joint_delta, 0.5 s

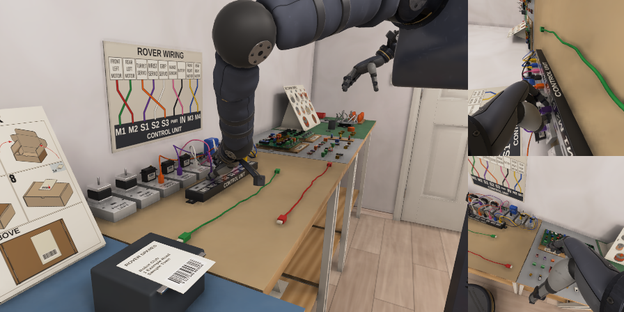R joints 87 82 -92 117 99 -46 13, 466 -275 289, -13 31 -94, 92 39 0, 96, tips 15 -12 123, 21 106 124, 4 106 125, -13 107 122, -28 104 102. L joints 15 74 -66 103 -62 -20 71, 465 386 38, 65 34 -68, -50 86 -5, 3, tips 11 -36 122, 15 -65 125, 7 -45 63, -10 -43 56, -22 -42 51. Torso joints 812. Base. Camera -299 826 335, 80 -54 -25, -56 -83 2

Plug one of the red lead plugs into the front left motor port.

R499502500501501501498500r500500500 L512570470622630452378504t503505501i500501500m500501507r500503506l501503505 B500500500
